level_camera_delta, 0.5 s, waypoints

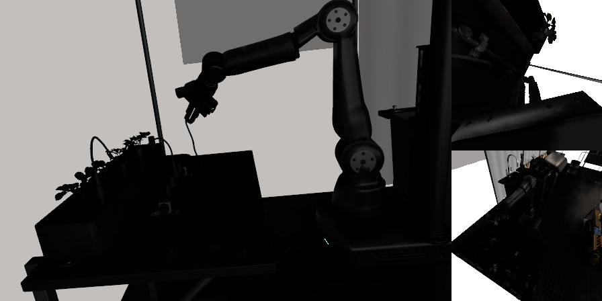R -138 166 1045, -47 69 55, -63 -70 34, 10. Base. Camera 348, -3 27 96, 99 11 0

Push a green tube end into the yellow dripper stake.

R440480450445515530490 B500500500
